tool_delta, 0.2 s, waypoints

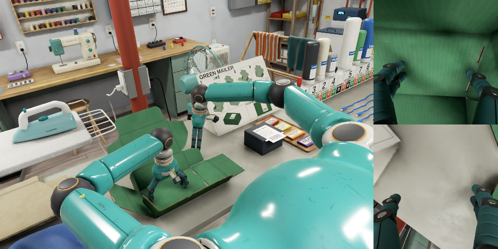R -13 629 986, -13 97 21, -11 20 -97, 126, tips 0 -75 145, 12 74 147, -12 74 147. L -126 656 690, -4 99 9, -85 1 -52, 112, tips 0 65 145, 12 -64 146, -12 -63 147. Base. Camera 674, -5 49 87, 100 9 0

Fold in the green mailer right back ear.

R512523499493505502499t500500500i500500500m500500501 L502501512502501500485t500493502i500503501m500500500
